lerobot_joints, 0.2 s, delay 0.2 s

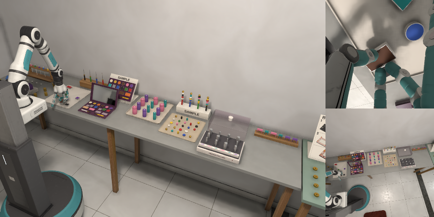R joints -11 36 121 0 23 88, 490 88 46, 1 0 -100, 23 -97 0, 18, tips 0 -17 146, 99 -32 140, 9 14 145, -9 14 145, -99 -32 140. Torso joints 722. Base. Camera -910 -1374 1219, 78 32 -55, 40 -92 4
{"j1.pos": -11.4, "j2.pos": 35.6, "j3.pos": 120.7, "j4.pos": 0.1, "j5.pos": 23.2, "j6.pos": 88.3, "grip.pos": 11, "thumb_x.pos": 0.0, "thumb_y.pos": -17.1, "thumb_z.pos": 146.1, "index_x.pos": 99.4, "index_y.pos": -32.5, "index_z.pos": 140.3, "middle_x.pos": 9.0, "middle_y.pos": 14.2, "middle_z.pos": 145.5, "ring_x.pos": -8.9, "ring_y.pos": 14.2, "ring_z.pos": 145.4, "little_x.pos": -99.2, "little_y.pos": -32.4, "little_z.pos": 140.3, "t1.pos": 721.9, "forward.pos": 0.0, "left.pos": 0.0, "turn_left.pos": 0.0}

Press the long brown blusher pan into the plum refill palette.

{"j1.pos": 0.1, "j2.pos": 34.2, "j3.pos": 120.7, "j4.pos": 0.3, "j5.pos": 25.0, "j6.pos": 56.3, "grip.pos": 2, "thumb_x.pos": 0.0, "thumb_y.pos": -10.2, "thumb_z.pos": 142.5, "index_x.pos": 99.3, "index_y.pos": -32.4, "index_z.pos": 140.2, "middle_x.pos": 7.1, "middle_y.pos": 9.3, "middle_z.pos": 142.8, "ring_x.pos": -6.9, "ring_y.pos": 8.9, "ring_z.pos": 142.8, "little_x.pos": -95.6, "little_y.pos": -31.2, "little_z.pos": 142.6, "t1.pos": 721.9, "forward.pos": 0.0, "left.pos": 0.0, "turn_left.pos": 0.0}
